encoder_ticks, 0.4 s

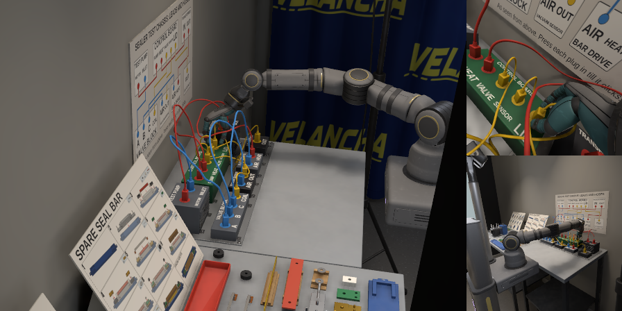R joints 36 80 76 46 -57 51 -3, 694 -33 87, -5 25 -97, 98 18 0, 15, tips 13 20 104, 12 59 105, 5 36 60. Torso joints 575. Base. Camera 313 1800 969, 16 -88 -44, -98 -19 3
2456,2963,2915,2569,1402,2625,2010,15,13,20,104,12,59,105,5,36,60,575,0,0,2048

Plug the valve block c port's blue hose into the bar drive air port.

2456,2957,2918,2564,1406,2633,2008,15,13,20,104,12,59,105,5,36,62,575,0,0,2048
